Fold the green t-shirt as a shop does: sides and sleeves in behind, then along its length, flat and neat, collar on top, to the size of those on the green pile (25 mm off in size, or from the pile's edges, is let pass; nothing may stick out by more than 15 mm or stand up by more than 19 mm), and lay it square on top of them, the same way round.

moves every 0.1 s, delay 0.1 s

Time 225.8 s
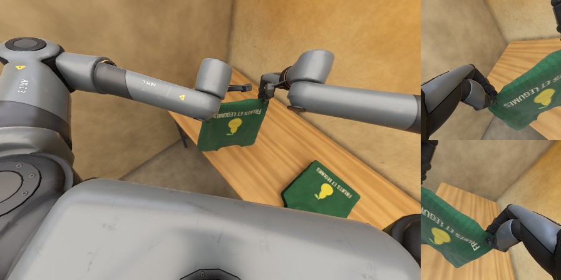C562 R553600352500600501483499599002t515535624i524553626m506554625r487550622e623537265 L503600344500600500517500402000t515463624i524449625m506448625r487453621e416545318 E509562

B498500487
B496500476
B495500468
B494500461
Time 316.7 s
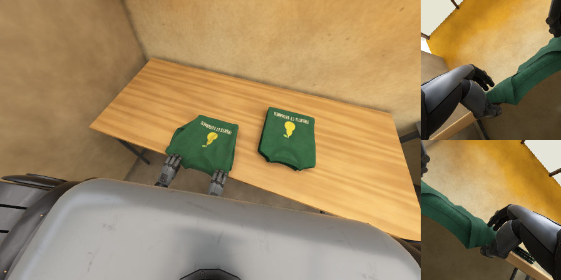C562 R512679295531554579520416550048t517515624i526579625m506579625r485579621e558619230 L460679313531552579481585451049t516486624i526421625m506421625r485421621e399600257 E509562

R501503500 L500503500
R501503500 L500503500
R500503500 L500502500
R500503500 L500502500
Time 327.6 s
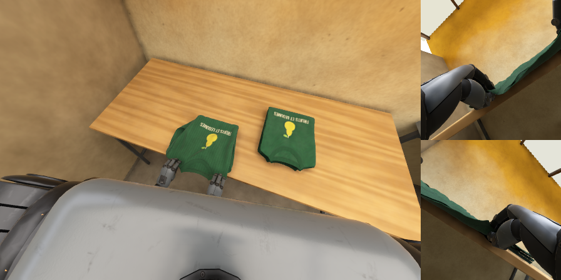C562 R511678293531553579520415549000t516548619i525558624m506558625r487553621e558619229 L459679311531552579481585451000t516453620i525441624m506442624r487447621e398599256 E509562

R500491498499498501500 L500490499499498501500
R500488499498499500500 L500488499498499501500
R500485499498499501500 L499485499497499501500
R500484500497500501500 L499484500497500501500
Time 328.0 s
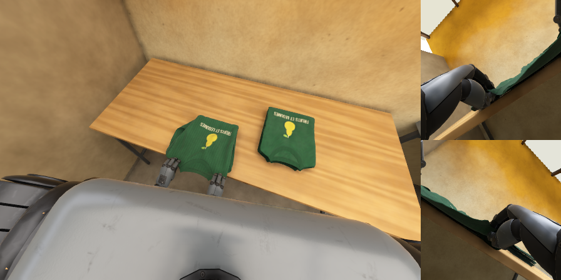C562 R510675292528555579519416552000t516548619i525558624m506558625r487553621e563618229 L459675311528555579481584448000t516453620i525441624m506442624r487447621e394596255 E509562

R500483500496500501500 L500483500497500501500
R501482501496500501500 L501482501497500501500
R502482502496500502500 L501482503496500502500
R502482504496500502500 L502482504495500502500
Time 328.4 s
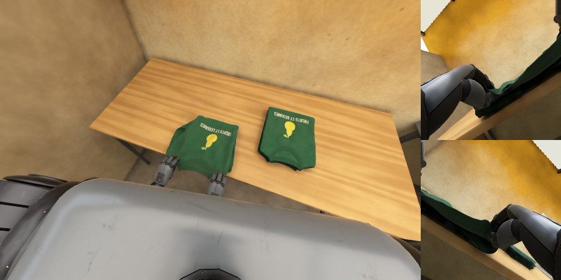C562 R511667292527560575520420556000t516548619i525558624m506558625r487553621e570618228 L459667311527559576480580444000t516453620i525441624m506442624r487447621e389589255 E509562

R502483505496500502500 L502483504495500502500
R502483505495500502500 L502484505495500502500
R502485505495500501500 L502485506495500501500
R502487505496500501500 L502487506496500501500
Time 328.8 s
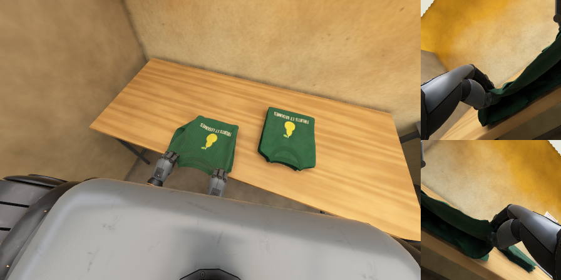C562 R511660294525566571523425562000t516548619i525558624m506558625r487553621e576616227 L460660312525566571478575438000t516453620i525441624m506442624r487447621e384582255 E509562

R502490505497500501500 L501490504497500501500
R501492504498500501500 L501492503497500501500
R501496502
hold
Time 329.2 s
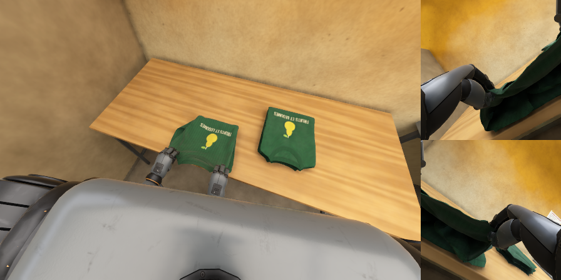C562 R512655296524570567524429566000t516548619i525558624m506558625r487553621e578615227 L460656314524571567476571434000t516453620i525441624m506442624r487447621e382577256 E509562

L500500500
hold
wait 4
R501497502498500500500 L501496503
R502493505 L502493505499500500500
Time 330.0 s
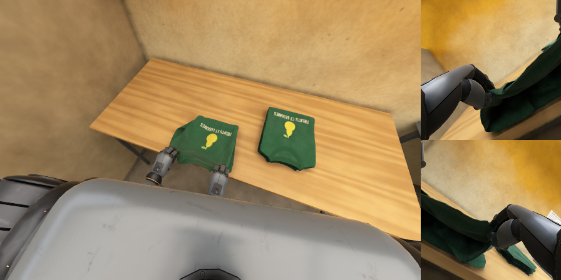C562 R512655296524570567524429566000t516548619i525558624m506558625r487553621e579615227 L460655314524571567476571433000t516453620i525441624m506442624r487447621e382577256 E509562

R503491507498500501500 L503491507498500501500
R503490508498500501500e506498505 L503491508498500501500
R504490509498500501500e506498506 L504489509498500501500
R504489510497500501500 L504488511498500501500
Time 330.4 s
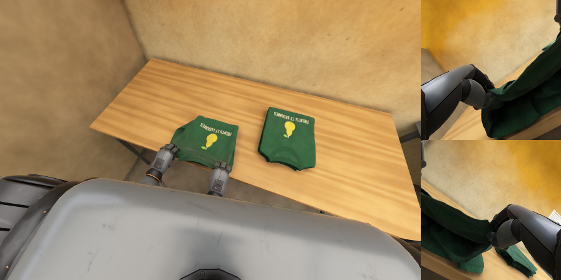C562 R513652299523573565525431569000t516548619i525558624m506558625r487553621e581615228 L461652317523572565476569432000t516453620i525441624m506442624r487447621e381574258 E509562

R505487512497500501500 L505487512497500501500
R505486513497500501500 L505486513497500501500
R506485514497500501500 L505485514497500501500
R506485515497500501500 L506485515496500501500
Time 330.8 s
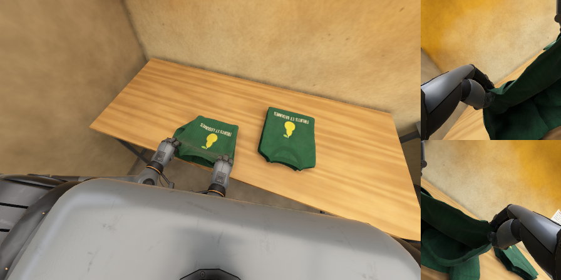C562 R515647304522576561526435572000t516548619i525558624m506558625r487553621e583614230 L463646322522575562475566429000t516453620i525441624m506442624r487447621e380571259 E509562

R506485515497500501500 L507485516496500501500
R507485517496501501500 L507485517496500501500
R507485518496500501500 L507485519496500502500
R507485519496500502500t506526485e505498510 L507485520496500502500
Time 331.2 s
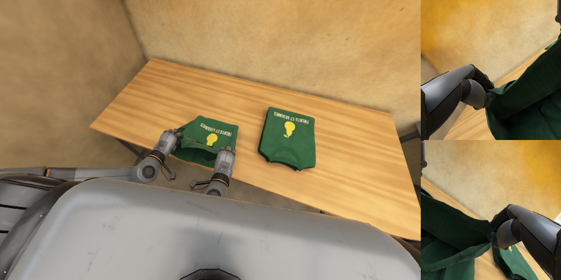C562 R518640310521580557527440575000t516548619i525558624m506558625r487553621e585613232 L466640329521579557473561425000t516453620i525441624m506442624r487447621e379568262 E509562

R509486520496500502500e505498511 L508486520496500502500
R509487521495500502500e503498510 L509487521496500502500
R509488522495500502500r500499500 L509488522495499501500
R508490522495500501500 L509489523495499501500e504499516
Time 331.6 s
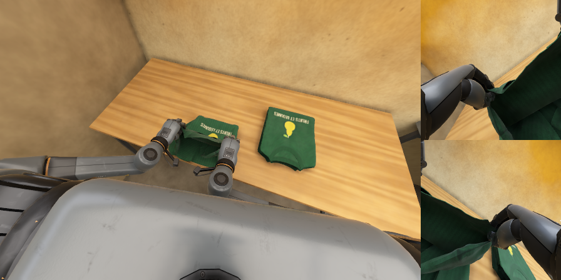C562 R521634319518584551528446579000t516549619i525558624m506559625r487553621e587612236 L470634338518584552471555421000t516453620i525441624m506442624r487447621e380566266 E509562

R509491524495500501500 L509491524495500502500
R510491525495500502500 L509492525495500502500
R510492526495500502500 L510492525495500502500
R510493526495500502500e500497516 L511492526495500502500
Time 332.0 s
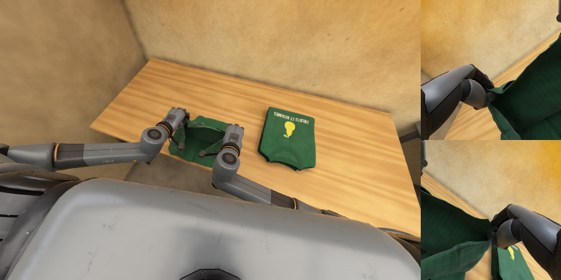C562 R525630329516589544530453583000t516549619i525558624m506559625r487552621e587612241 L474630348516588545471547417000t516453620i525441624m506442624r487447621e382567273 E509562

R511493527495500502500e501496518 L511492528494500502500
R512493528495500502500 L511493528494500502500
R512494528495500502500 L511494528495500502500
R511494528494500502500 L512494528495500502500
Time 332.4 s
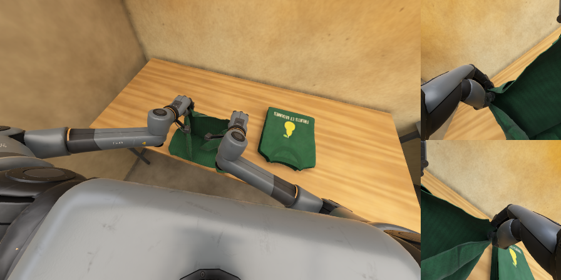C562 R530627341513592536531461587000t516549619i525558624m506559625r487552621e587610248 L478627360513592537469539413000t516453620i525441624m506442624r487447621e386567283 E509562

R511495528495500502500 L511494528495499502500e515495526
R511496528495500501500 L511495528495499502500
R511497528495500501500 L511497528495500502500
R511498527495500502500e499492520 L511498527495500502500
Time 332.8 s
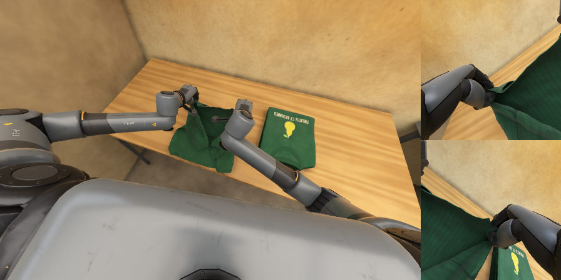C562 R535626353510595528532470590000t516549619i525558624m506559625r487552621e585609256 L483625372510595529468531410000t516453620i525441624m506442624r487447621e393566294 E509562

R511499526496500502500 L510499527495500501500
R511500526496500501500 L509500526496500501500
R510501525496500501500 L510501524496500502500
R509502524497500502500 L510502524496500502500
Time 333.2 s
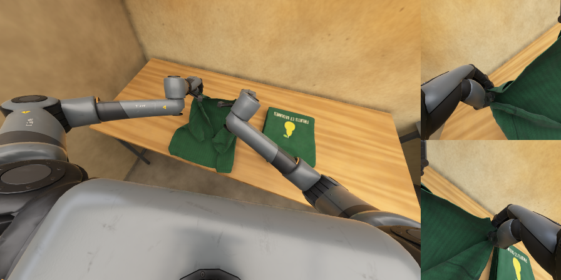C562 R540625365508598521533478592000t516550619i525558624m506559625r487552621e584605264 L488626384508597522467523408000t516453620i525441624m506442624r487447621e401566303 E509562

R509504523497500502500 L509503523496500501500
R510505523496500501500 L509504522497500501500
R509505522497500501500 L509504522497500501500e521497515
R508505521497500501500 L508505521497500501500e521497514
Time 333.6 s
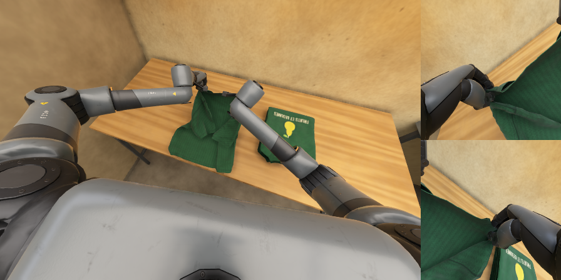C562 R544627376505599515533484593000t516550619i525558624m506559625r487552621e582602271 L492627394506599516467517407000t516453620i525441624m506442624r487447621e410566310 E509562

R508506519497500501500 L508505520497500501500e520499511
R508506518498500501500 L507506518497499501500e521500511
R507506518498500501500 L507506517498499501500
R507506517498500501500 L507506516498500501500
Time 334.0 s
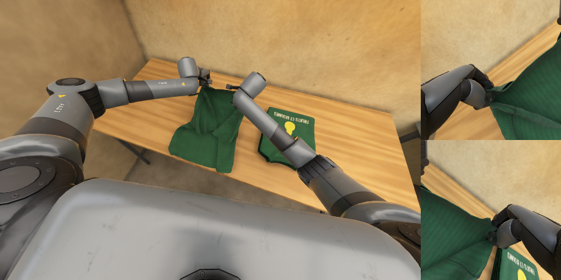C562 R547630384504599510533489594000t516550619i525558624m506559625r487552621e580599277 L495630403504599510467511406000t516453620i525441624m506442624r487447621e419564316 E509562

R506506515498500501500 L506506515
R505506513498500500500 L505506514499500501500
R505505512499500500500 L504505512498500501500
R505504511499500501500 L504504511
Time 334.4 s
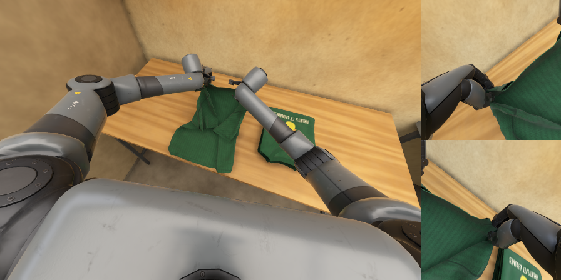C562 R550633391503600506534493594000t516550619i525558624m506559625r487552621e578595282 L498633410503600507466508406000t516453620i525441624m506442624r487447621e428565319 E509562

R504504509 L504504509499500500500
R503504507499500500500 L503503507
R502502504 L502502504
hold
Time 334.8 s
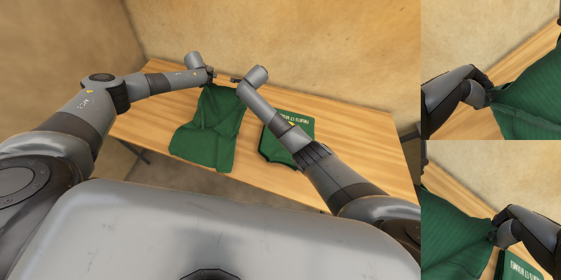C562 R551635395502600504534495594000t516550619i525558624m506559625r487552621e576593285 L500635414502600505466506406000t516453620i525441624m506442624r487447621e434566320 E509562

hold
hold
hold
hold
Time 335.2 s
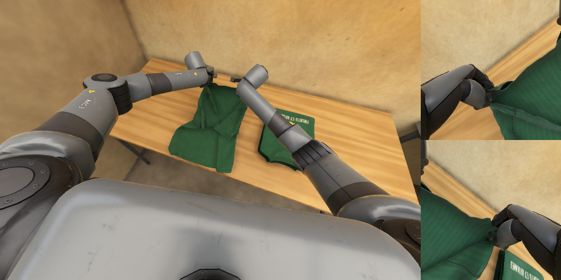C562 R552635396502600505534495594000t516550619i525558624m506559625r487552621e576593286 L500635414502600505466506406000t516453620i525441624m506442624r487447621e435566321 E509562

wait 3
R501500499
R502500498500501500500 L502500499 B501500501
R502500497 L503500498 B502500503
R502500496 L503500497500501501500 B503500506
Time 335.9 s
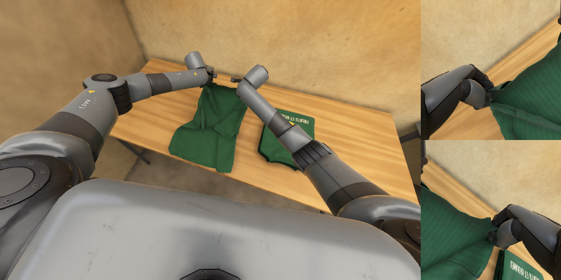C562 R552635395502600505534495594000t516550619i525558624m506559625r487552621e576593285 L500635414502600505466506406000t516453620i525441624m506442624r487447621e435566321 E509562

R503500495e507500497 L503500496 B504500509
R504499494500501500500 L504499495500501500500 B505500510
R507500491 L507500494 B506500511
R509500489500502500500 L511500493500502500500 B507500513
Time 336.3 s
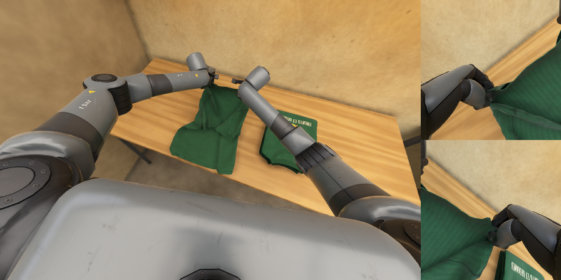C562 R553635393502600505535495594000t516550619i525558624m506559625r487552621e578594284 L502635412502600506465506406000t516453620i525441624m506442624r487447621e435566320 E509562

R512500488499502500500 L514500492500503500500 B508500514
R514500487499502500500 L515499491500503500500 B508500516
R515500486500503500500 L517500490500503500500 B509500517
R516500483500503500500 L518500489500503500500e506497503 B510500518
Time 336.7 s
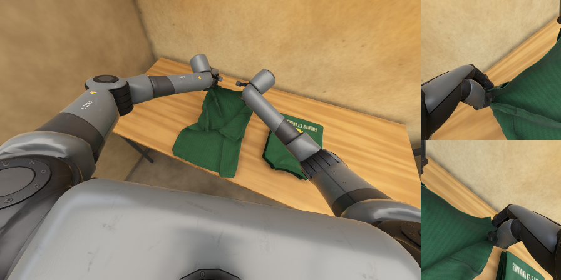C562 R558635388502600504538495593000t516550619i525558624m506559625r487552621e582596279 L507635409502600505462506408000t516453620i525441624m506442624r487447621e436567320 E509562

R517500482500503500500 L520500488500503500500e506498502 B510500519
R518500482500504500500 L522499488500503500500 B511500520
R519500480499504500500 L523500486499504500500 B512500522
R520500479499504500500 L523500486499504500500 B512500522
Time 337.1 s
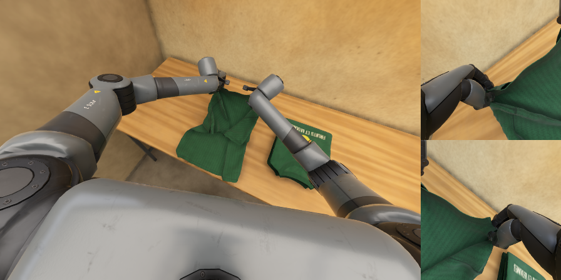C562 R566635380502600505543495590000t516550619i525558624m506559625r487552621e588599271 L516635404502600505458506410000t516453620i525441624m506442624r487447621e438566321 E509562

R520500478500504500500 L524500485500504500500 B512500523
R521500476500504500500 L525499484500504500500 B512500523
R522500475500505500500 L526499482500504500500 B513500524
R521500475499505500500e514501477 L526499482500505500500 B513500524
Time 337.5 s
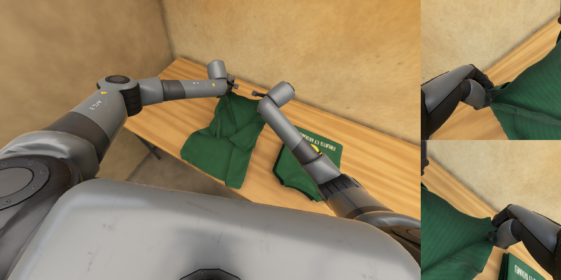C562 R575635370502600504548495588000t516550619i525558624m506559625r487552621e593602262 L527635397502600504452505412000t516453620i525441624m506442624r487447621e443568321 E509562

R521500474499504500500 L526500482500505500500 B513500525
R521500474500504500500 L525500482500505500500e511499501 B513500525
R521500473500505499500 L526500480500505500500e511499500 B513500524
R521500472499505499500 L526499480500505499500e512501500 B513500523
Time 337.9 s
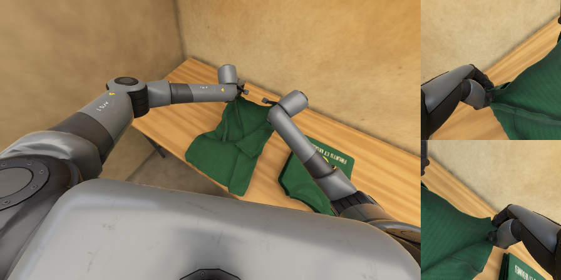C562 R584635359502600504554495584000t516550619i525558624m506559625r487552621e599602250 L538635389503600504446505416000t516453620i525441624m506442624r487447621e447568321 E509562

R521500472499505500500 L525500479500505500500 B513500523
R519500473500505500500 L524500480500504500500 B512500523
R517500474500505500500 L524500481500504500500 B512500522
R517500474500504500500 L522500481500505500500 B512500521
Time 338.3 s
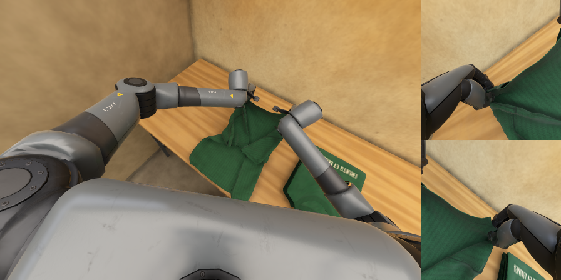C562 R593635346503600504560495580000t516550619i525558624m506559625r487552621e603602238 L550635380503600504440505420000t516453620i525441624m506442624r487447621e453569320 E509562

R517500475499504500500 L522499481500505500500 B511500520
R515500476499504500500 L521500481500504500500 B510500519
R514500476500504500500e505494477 L519500482500504500500 B509500518
R513500477500504500500 L518500483500504500500e509498498 B509500517
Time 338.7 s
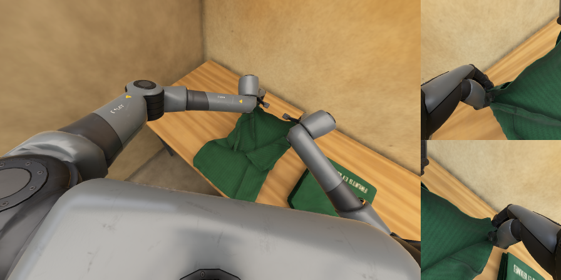C562 R601635335503600503565496576000t516550619i525558624m506559625r487552621e605601227 L559635371503600504435505425000t516453620i525441624m506442624r487447621e458570319 E509562

R512499479500504500500 L517499484500503500500 B508500515
R511499481500504500500 L516499485500503500500 B508500513
R510500482499503500500 L514500486500503500500 B507500511
R509500484499503499500 L513500488500503499500 B506500510
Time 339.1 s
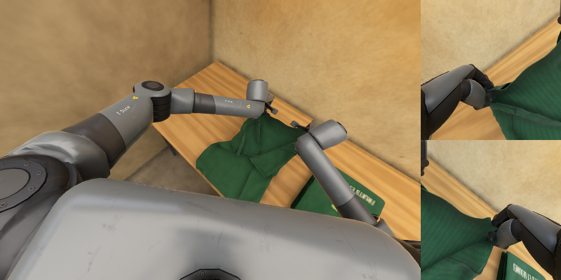C562 R606635326503600504570495572000t516550619i525558624m506559625r487552621e606598218 L567635364503600504431505428000t516453620i525441624m506442624r487447621e463570319 E509562

R508500486 L511500490500503500500 B504500509
R506500488500502500500 L508499491500502500500 B503500507
R505500490 L507499492500501500500 B503500505
R505499492500502500500 L507500493500502500500
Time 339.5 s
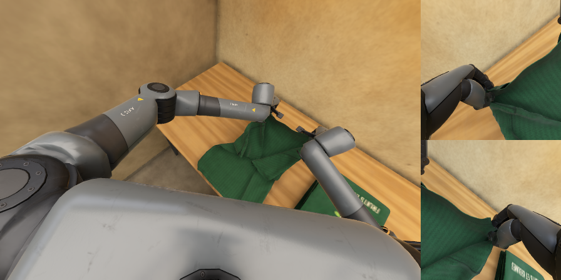C562 R610635320504600503572495569000t516550619i525558624m506559625r487552621e605597211 L572635360504600504428505431000t516453620i525441624m506442624r487447621e466571318 E509562

R504500495 L506500496 B501500501
L502500499
B501500498
B501500496
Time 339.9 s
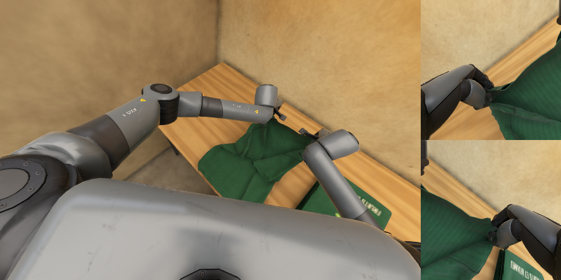C562 R611635317503600503573496568000t516550619i525558624m506559625r487552621e605596209 L574635358504600504427505432000t516453620i525441624m506442624r487447621e468571317 E509562

R499500499 L498500500 B501500495
R498500499 L497500499 B502500494
R497500500500499500500 L496499499500499500500 B502500492
R496500501 L495500500 B503500491
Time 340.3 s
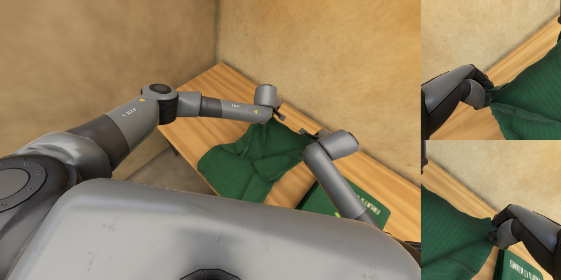C562 R611635317504600503573495568000t516550619i525558624m506559625r487552621e605596209 L573635358504600504427505432000t516453620i525441624m506442624r487447621e467571317 E509562

R495500502500499500500 L494500500500499500500 B503500490
R494500503500498500500 L492500500500498500500 B504500490
R493500503500498500500 L490500501500498500500 B504500489
R492499504500498500500e503499504 L489500501500498500500e490498503 B504500488
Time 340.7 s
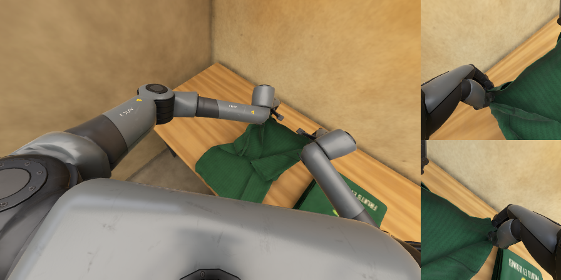C562 R609635318504600503572495569000t516550619i525558624m506559625r487552621e605597210 L571635358504600504428506431000t516453620i525441624m506442624r487447621e464572318 E509562

R491499504500497500500 L488500500500498500500 B505500487
R491500503500497500500 L487500501500497500500 B505500486
R490500504500498500500 L487500501500497500500 B505500484
R489499505500498500500 L486500500500497500500 B506500483
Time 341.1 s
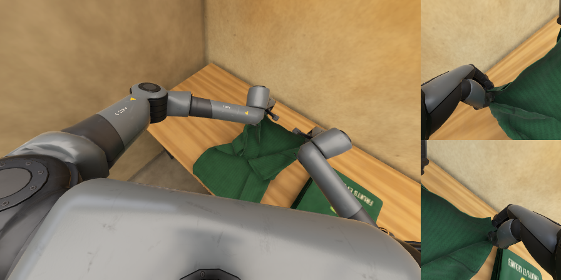C562 R605635320504600503569495572000t516550619i525558624m506559625r487552621e606597212 L565635358504600504431506428000t516453620i525441624m506442624r487447621e459572319 E509562

R488499504500497500500 L484500500500497500500 B507500483
R488500505500496500500 L483500501500497500500 B506500482
R487500506500496500500 L482500501499497501500 B506500481
R486500505500496500500 L482500500499497501500 B507500480
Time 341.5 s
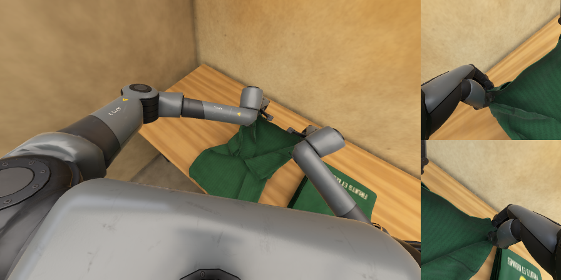C562 R600635322503600503566495575000t516550619i525558624m506559625r487552621e605598214 L559635358504600505434506425000t516453620i525441624m506442624r487447621e453573319 E509562

R485500505500496500500 L482500499500496500500e484498501 B508500480
R484500505500496501500 L480500500500496500500 B508500479
R484499506500496501500 L479500500500496500500 B508500478
R484500506500496500500 L478500499500496500500 B508500477
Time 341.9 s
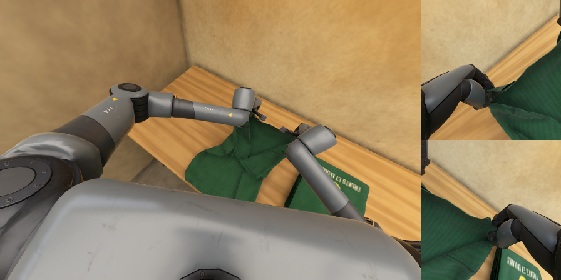C562 R593635324503600503561495579000t516550619i525558624m506559625r487552621e604599217 L550635358503600504439506421000t516453620i525441624m506442624r487447621e445572319 E509562

R484500505500496500500 L478500498500496500500 B508500477
R482500505500496500500e500501508 L478500499500496500500 B508500477
R482499505500496500500e500501509 L477500498500495500500 B508500476
R482500505500495500500 L476500498500495501500 B508500476
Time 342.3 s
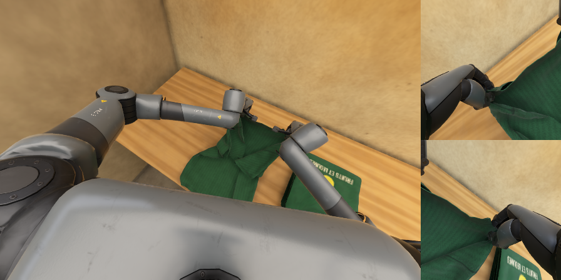C562 R586635327503600504556496583000t516550619i525558624m506559625r487552621e604601221 L541635358504600505444506418000t516453620i525441624m506442624r487447621e437573318 E509562

R481500504500495500500 L476501497499495501500 B509500476
R481499505500495500500 L476500497500495500500 B509500476
R480500505500495500500 L476500497500495500500 B509500475
R480500504500495500500 L476500496500496500500e481496495 B509500475
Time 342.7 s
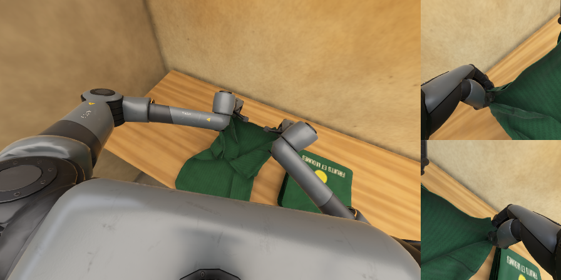C562 R578635329503600504550496587000t516550619i525558624m506559625r487552621e603602225 L530635357503600505450506413000t516453620i525441624m506442624r487447621e428574315 E509562

R481499503500495500500 L476500495500496500500 B509500475
R480500503500495501500 L476500495500495501500 B508500475
R480500503500495501500 L476500495500495501500 B508500475
R480500502500495500500 L476500494499495500500 B509500476
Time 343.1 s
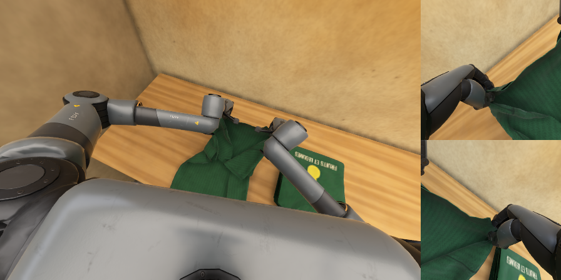C562 R569635331502600504543496590000t516550619i525558624m506559625r487552621e601604228 L519635355503600505457506410000t516453620i525441624m506442624r487447621e419572312 E509562

R479499503501495500500e497502510 L476500494499495500500 B509500476
R480500503500496500500e498502510 L476501494500495500500 B508500476
R481500502500496500500 L477500494500495500500 B508500476
R481500501500495500500 L477500492500495501500 B508500477
